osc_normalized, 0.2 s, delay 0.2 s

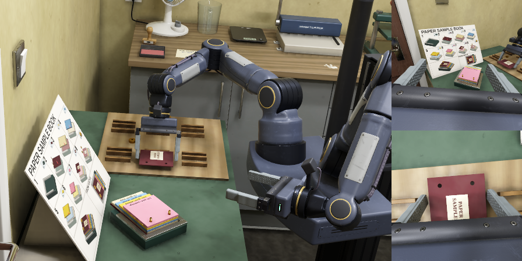R 437 -237 35, 12 40 -91, 96 -28 0, 110. L 405 325 270, 69 -72 -7, -72 -68 -9, 110. Base. Camera 920 1366 966, -32 -84 -44, -95 31 9

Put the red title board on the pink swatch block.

[0.003, 0.000, -0.003, 0.000, 0.000, 0.000, -0.69, 0.000, 0.000, 0.000, 0.000, 0.000, 0.000, -1.00, 0.000, 0.000, 0.000]
